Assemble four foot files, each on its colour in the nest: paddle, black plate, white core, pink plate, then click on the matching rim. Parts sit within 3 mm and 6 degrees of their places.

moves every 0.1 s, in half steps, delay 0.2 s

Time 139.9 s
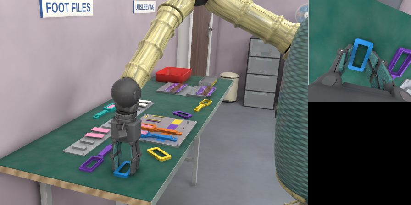C517 R481620479500600500405500532045e536487555

R500444511500514500500e523468514
R501434528500530500500e535456520
R502446565500546500500e544454535
R502466600500556500500e549460548
R502484619499562498500e550470555
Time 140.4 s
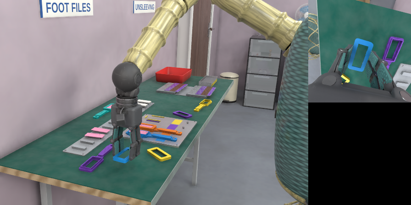C517 R481608483500600500412500547045e541480558

R502496624499562498500e547476552
R502500624502562499500e545478548
R503500621502562499500e543480542
R502500619502562499500e540482537
R500498616502562499500e539484533
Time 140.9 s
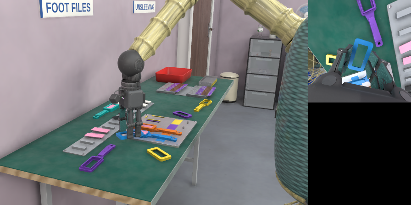C517 R482605516500600499452501588045e554471572

R503502601500560500500e530486524
R501504587500562500500e523486512
R500508570502562499500e511488500
R499514553502558499500e500490491
R500520530503538501500e493496488
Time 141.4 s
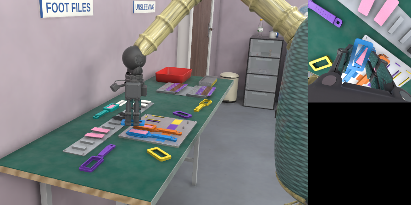C517 R482606544500600499510501600045e564468581

R500520509503518501500e489502490
R500512500500506500500e492504492
R500504500e498500496
hold
hold
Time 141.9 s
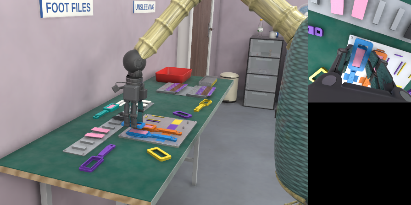C517 R482610549500600500534500594045e563467579

R512508493
R524518490
R526522489
R520522491e495504498
R511518495e494506501
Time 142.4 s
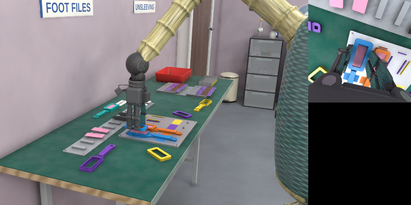C517 R486613548500600500534500594045e563467578

R504512498e494506501
R500512500e493506499
R500514500e493508499
R500518500e490510498
R500526500e486514497
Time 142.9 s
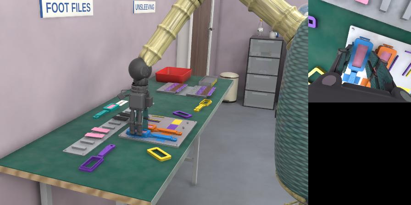C517 R488616547500600500534500594045e561468577

R500534500e485518500
R500538500e484520498
Re484518498
R500534500
R500522500
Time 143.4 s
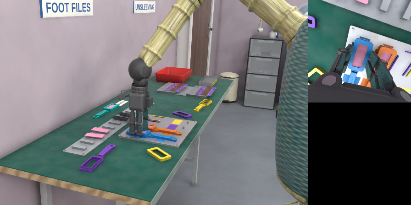C517 R488617547500600500534500594045e560468577

R500508500
R500500500
R500494500
R499492498
hold
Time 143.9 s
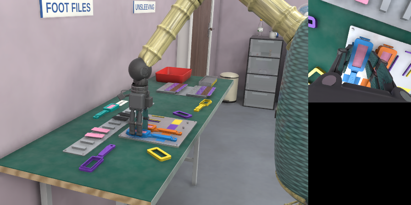C517 R488617547500600500534500594045e561468577

hold
R500500500
hold
R500504500
R500506500500500500510
R500504500500500500509
hold
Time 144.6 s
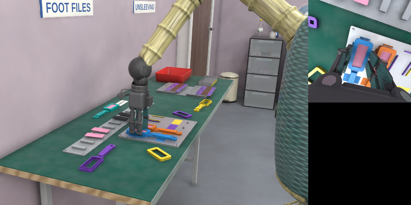C517 R488616547500600500534500594045e561467577

hold
hold
R500486500
R499472498500494500500e517490508
R492458486500470500500e519496518
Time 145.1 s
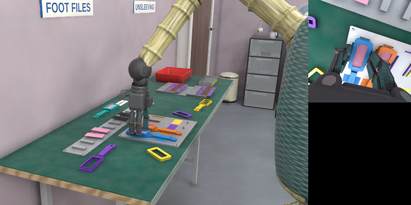C517 R488616547500600500534500594054e561468577

R482456469502446499489e511506521
R463466446502434499500
R449482424500432500500
R442494412500434500500
R440498408500434500500e447546478
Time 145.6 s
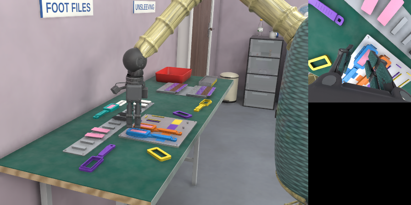C517 R482607538500600500493500600043e563468580

R443502414500432500500e447552479
R446504421498432501500e451548478
R454504430499432503500e459544481
R461508441501432502500e463546486
R472516456500434500500e469548494
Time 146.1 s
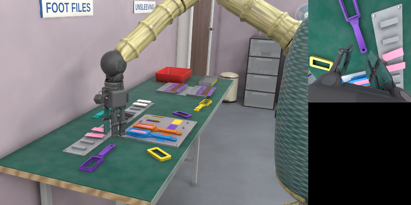C517 R466607516501600500435500576043e549480573

R480524469498438501500e476544500
R491524484499456503500e486532504
R498518496501478502500
R500510500500492500500
R500504500
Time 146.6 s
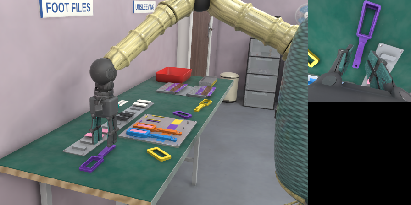C517 R460612507500600500406500533043e541492572

hold
hold
R500514500
R501530502
R501536502500498500500
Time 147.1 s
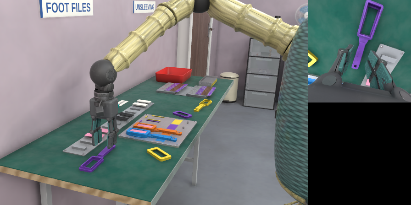C517 R460613507500600500405500532043e541493572

R501530502
R500518500
R500508500501500502460
R500502500501500502460
R500500500500500500463
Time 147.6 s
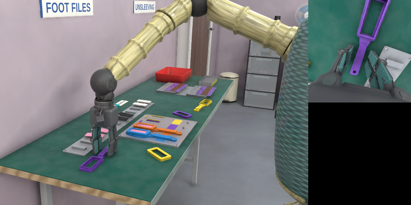C517 R460620507500600500405500531042e539496571

hold
R500496500
R502480499e505494507
R503462501500502500500
R508440509500512500500
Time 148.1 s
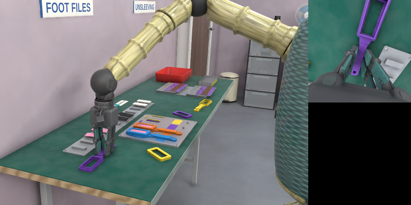C517 R460620507500600500405500531021e539496571

R520430520500524500500
R547442547500538500500e555442535
R572464575499550498500e570444555
R586484591497554499500e576446559
R590496596499556498500e578450553
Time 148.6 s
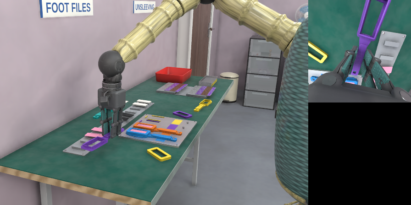C517 R468605515499600500414499551021e547485575

R591500593501556497500e578454549
R589500594501556497500e578456544
R590500596499556498500e581458541
R590502596499556498500e582462538
R588500592501556497500e582464532
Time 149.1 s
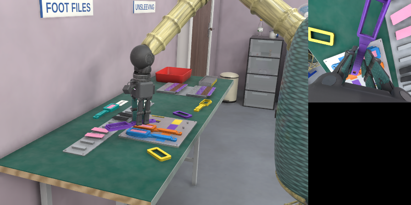C517 R492604540499600500451500587021e569471590

R585500589501556497500e577466527
R577504580502556499500e567470519
R565510570502556499500
R549524553501556497500
R530532533499552498500
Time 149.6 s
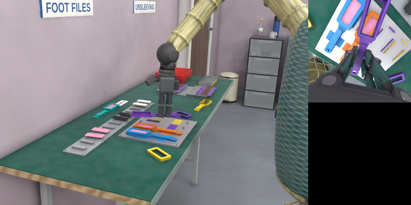C517 R515604564499600500502500600021e591462599

R514534516502534499500
R504526505502514499500e481504491
R500514500
R500504500
hold
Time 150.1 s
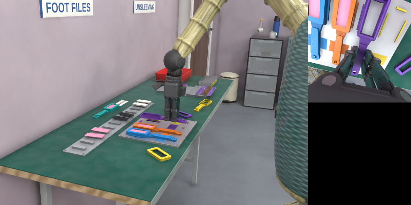C517 R520612570500600500534500594021e591459596

hold
hold
hold
R499512498
R501522497
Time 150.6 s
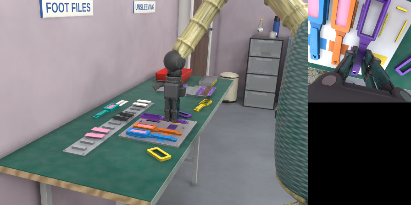C517 R520612570500600500534500594021e590460596

R499526498
R500522500
R502516499
R502508499500500500513
R499502498
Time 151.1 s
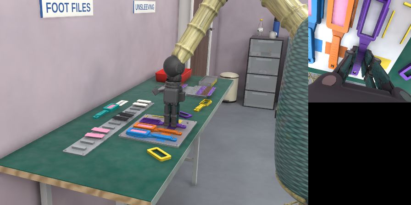C517 R520617570500600500534500594021e586462595

hold
R500500500
R500496500
R500482500
R496464500e528488510
